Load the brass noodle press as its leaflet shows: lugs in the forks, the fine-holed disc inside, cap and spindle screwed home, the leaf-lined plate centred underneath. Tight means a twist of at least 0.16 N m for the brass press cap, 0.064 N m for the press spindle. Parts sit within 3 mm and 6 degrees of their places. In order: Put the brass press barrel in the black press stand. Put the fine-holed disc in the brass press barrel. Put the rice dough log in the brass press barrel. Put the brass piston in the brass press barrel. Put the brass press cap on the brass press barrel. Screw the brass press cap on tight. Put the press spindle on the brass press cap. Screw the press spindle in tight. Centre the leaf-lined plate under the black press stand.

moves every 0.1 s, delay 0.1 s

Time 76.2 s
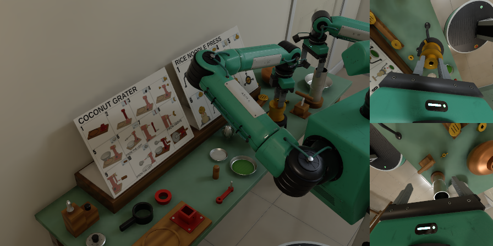C539 R635726614500600499466500594104e724688593 L592730559500600500519500402033e518660505

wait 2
L499499498500522501500
L499499498500545501500
L499499498501554501500
L499499499501555500500
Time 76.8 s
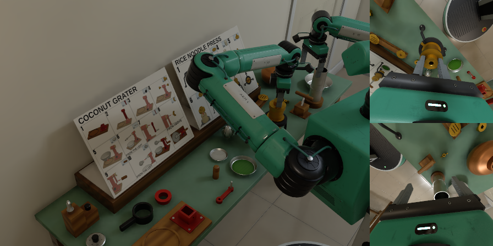C539 R635726614500600499466500594104e724688593 L592730559500600500467500406033e517664505

L499499499500554500500
L500499499501554500500
L500499499501554500500
L500499499501554500500
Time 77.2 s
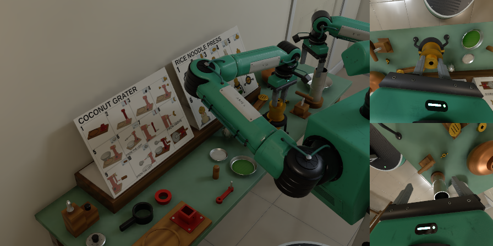C539 R635726614500600500466500594104e724688593 L592730558500600500409500459033e516669506

L501499499500555500500
L501499499500554501500
L501500499501553500500
L501500499500555500500
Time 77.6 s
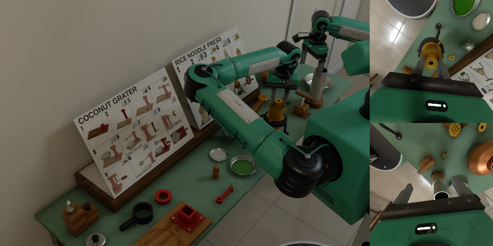C539 R635726614500600499466500594104e724688593 L592730559500600500408500538033e515674507

L501500499500555500500
L501500499500554501500
L502500498500553500500
L502500498500555500500
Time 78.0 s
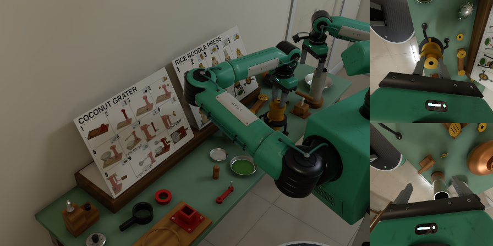C539 R635726614500600499466500594104e724688593 L592730559500600500464500593033e515678508

L502500498501555500500e500506501
L502500498500554500500
L501500498500555500500
L501500498500554500500
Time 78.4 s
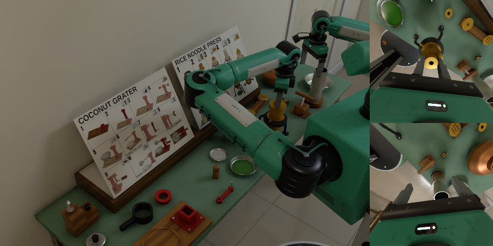C539 R635726614500600499466500594104e724688593 L592730559500600500544500590033e515680508

L501500498500555500500
L502500497500555500500
L502500497500554500500
L501500497500554500500
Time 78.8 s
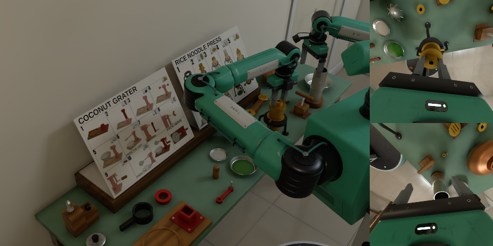C539 R635726614500600499466500594104e724688593 L592730559500600500596500529033e515683508

L501500497500555500500
L501500497500554501500
L501500497500555501500
L501500497500551501500
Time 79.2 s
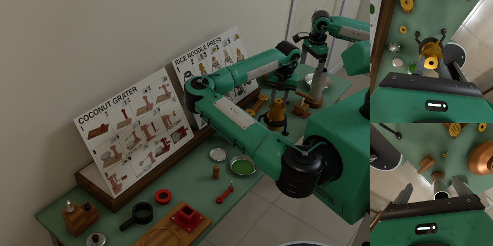C539 R635726614500600499466500594104e724688593 L592730559500600500586500450033e515686509

L501499497500531500500
L500499497500511500500
hold
hold
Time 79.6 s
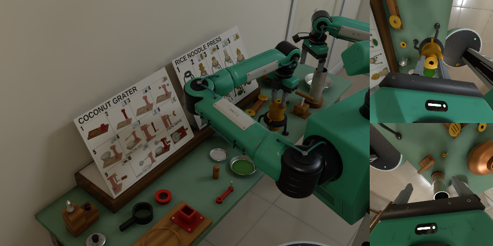C539 R635726614500600499466500594104e724688593 L592730559500600500569500427033e515686509

L501499498500500500510
L501499498500500500508
hold
hold
